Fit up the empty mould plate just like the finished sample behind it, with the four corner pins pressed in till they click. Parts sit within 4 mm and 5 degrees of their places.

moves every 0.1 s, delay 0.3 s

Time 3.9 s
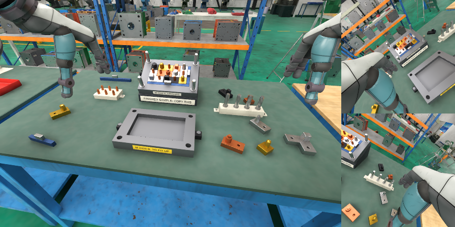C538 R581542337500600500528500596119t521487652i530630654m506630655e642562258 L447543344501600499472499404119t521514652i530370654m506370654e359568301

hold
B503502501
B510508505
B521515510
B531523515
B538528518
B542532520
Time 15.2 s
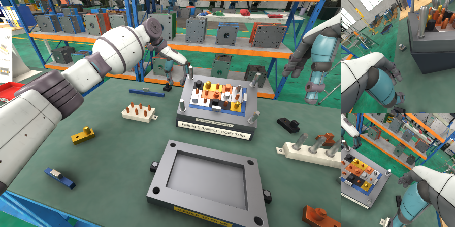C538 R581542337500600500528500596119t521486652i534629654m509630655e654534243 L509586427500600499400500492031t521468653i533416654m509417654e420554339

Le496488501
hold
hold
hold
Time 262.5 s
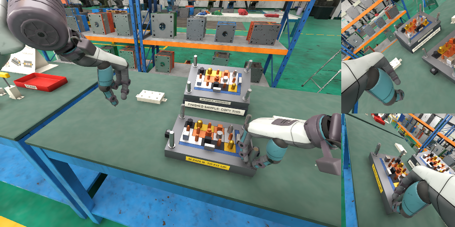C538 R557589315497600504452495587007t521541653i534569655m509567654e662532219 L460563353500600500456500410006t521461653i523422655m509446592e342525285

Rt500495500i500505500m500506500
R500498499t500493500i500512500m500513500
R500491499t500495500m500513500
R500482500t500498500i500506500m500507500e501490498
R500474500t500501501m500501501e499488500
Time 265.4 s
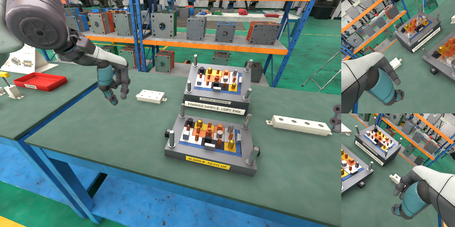C538 R603561312500600499510501600023t521536654i534580655m509580655e665526191 L460562353500600500456500410006t521461653i523422655m509446592e342525285

hold
hold
hold
hold
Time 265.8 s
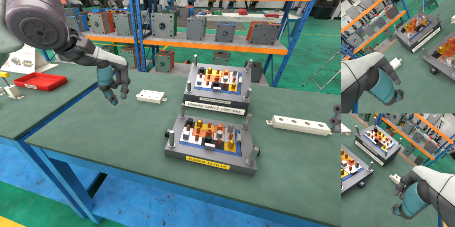C538 R603561312500600499510501600023t521536654i534580655m509580655e665526191 L460562353500600500456500410006t521461653i523422655m509446592e342525285

done
